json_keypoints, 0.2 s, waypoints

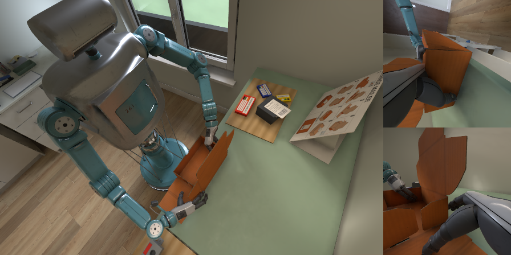R 470 -189 786, -14 75 -64, 86 41 30, 96, tips 24 -12 122, 21 98 126, 4 107 126. L 485 75 783, 64 -7 -77, 11 99 0, 8, tips 19 -40 125, 21 -61 123, 4 -63 124. Base. Camera 655 -280 1638, -36 41 -84, 87 47 -15
{"right": {"points": [486.9, -279.0, 862.9, 420.6, -212.6, 768.3, 520.3, -164.6, 803.2], "thumb": [24.2, -11.5, 122.2], "index": [20.6, 97.6, 126.0], "middle": [3.9, 107.0, 125.7]}, "left": {"points": [408.2, 83.0, 875.4, 486.3, 88.5, 783.4, 483.3, 61.1, 783.3], "thumb": [18.5, -39.8, 124.7], "index": [20.9, -61.4, 123.4], "middle": [4.0, -63.3, 123.8]}, "base": [0.0, 0.0, 0.000]}

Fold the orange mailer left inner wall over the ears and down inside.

{"right": {"points": [484.8, -276.8, 857.3, 425.1, -207.8, 763.8, 513.2, -165.1, 796.0], "thumb": [12.6, -7.2, 122.7], "index": [21.7, 93.5, 127.0], "middle": [3.6, 106.8, 125.3]}, "left": {"points": [403.3, 81.7, 858.7, 483.8, 82.4, 769.2, 481.4, 62.5, 769.1], "thumb": [16.1, -52.3, 119.5], "index": [20.9, -61.3, 124.4], "middle": [3.6, -63.8, 123.8]}, "base": [0.0, 0.7, 0.000]}
